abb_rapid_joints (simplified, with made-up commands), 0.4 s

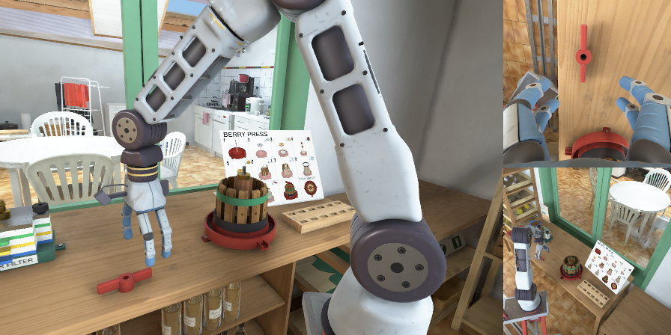R joints 16 20 116 -1 43 31, 726 -132 91, -1 -1 -100, 69 -72 0, 103, tips 19 -63 147, 18 56 146, -18 56 147, -18 -55 147. Torso joints 427. Camera 498 414 437, 2 -96 -28, -100 -4 7
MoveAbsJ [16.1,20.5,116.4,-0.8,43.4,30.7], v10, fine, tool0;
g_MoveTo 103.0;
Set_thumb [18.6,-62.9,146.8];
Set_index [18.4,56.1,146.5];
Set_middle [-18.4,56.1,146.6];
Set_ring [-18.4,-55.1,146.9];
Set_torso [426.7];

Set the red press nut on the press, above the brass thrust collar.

MoveAbsJ [11.1,24.2,113.9,0.1,42.0,38.3], v150, fine, tool0;
g_MoveTo 72.8;
Set_thumb [18.6,-48.3,146.8];
Set_index [18.4,38.4,146.4];
Set_middle [-18.4,37.4,146.6];
Set_ring [-18.4,-37.5,146.9];
